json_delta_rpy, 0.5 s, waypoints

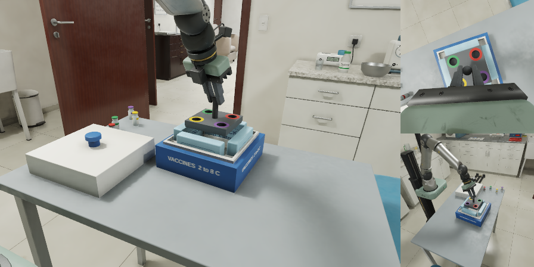R 623 -138 990, 42 -13 -90, -30 -96 0, 21. Camera -23 -378 1190, 84 37 -40, 41 -91 3

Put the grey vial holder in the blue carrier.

{"arm": {"position": {"x": -0.9, "y": 0.4, "z": -42.6}, "rotation": {"roll": 0.5, "pitch": -0.1, "yaw": 0.0}, "grip": 0.00}}
